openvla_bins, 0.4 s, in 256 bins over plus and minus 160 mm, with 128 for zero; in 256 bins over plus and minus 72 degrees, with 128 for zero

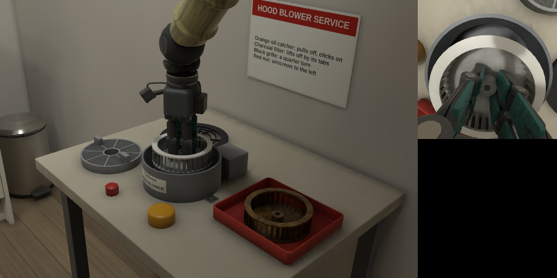R -57 23 985, -2 90 43, 26 -41 87, 19. Camera 532, 2 -90 -44

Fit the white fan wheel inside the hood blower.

127 138 133 128 128 128 21
